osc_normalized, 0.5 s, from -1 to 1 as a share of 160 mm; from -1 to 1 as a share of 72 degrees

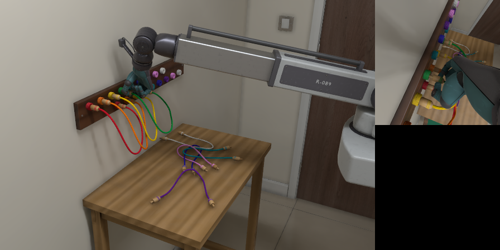R 851 214 306, 45 41 -79, -10 -86 -50, 0, tips 16 38 102, 19 59 104, 7 32 70, -8 29 64, -17 31 56. Base. Camera 150 1295 784, 36 -83 -42, -91 -40 1

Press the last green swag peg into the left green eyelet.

[0.041, 0.001, 0.009, 0.000, 0.000, 0.000, 1.00, 0.001, 0.016, -0.002, -0.005, -0.010, 0.000, 0.000, 0.000, 0.000, 0.000, 0.000, 0.000, 0.000, 0.000, 0.000, 0.000, 0.000, 0.000]
